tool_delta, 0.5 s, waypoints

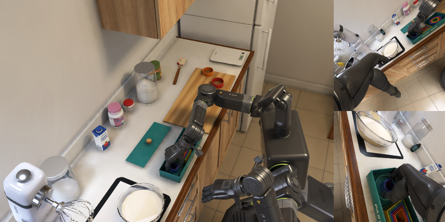R -47 1296 974, -4 100 0, -94 -4 -34, 23, tips 15 19 124, 14 70 125, 7 45 63, -10 43 56, -22 42 51. L 132 1048 639, 0 100 0, 90 0 -43, 96, tips 15 12 123, 21 -106 124, 4 -106 125, -13 -107 122, -28 -104 102. Base. Camera 1331, -4 69 73, 100 6 0

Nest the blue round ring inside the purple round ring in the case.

R500499500500500500502t500498500i500502500m500500500r500500500l501499501 L500500500500500500500 B500500500
